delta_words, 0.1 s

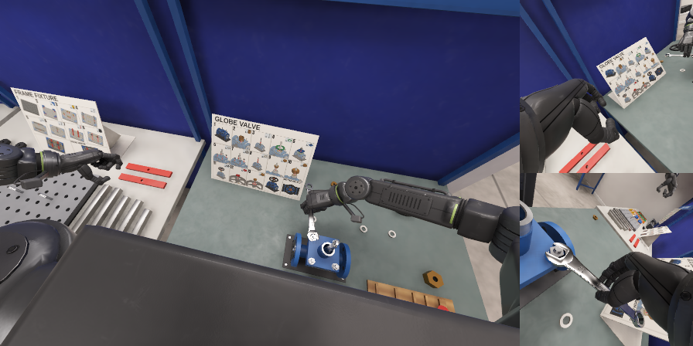R 182 657 235, -4 100 2, -100 -4 3, 12, tips 13 26 104, 20 51 105, 6 50 105, -8 36 47, -18 35 42. L -415 476 279, 39 92 -8, -52 14 -84, 15, tips 14 -20 90, 14 -59 92, 6 -36 62, -8 -34 55, -18 -33 50. Base. Head 13 59. Camera 795, 0 86 51, 100 0 0

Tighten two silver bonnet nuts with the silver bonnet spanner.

R left 4 away 1 ccw 2 close 12t502520493i498489496m499490495r500500500l501499501 L right 0 tipaway 0 open 1t500501501i499499500m500500500r500500500l500500499 B500500500
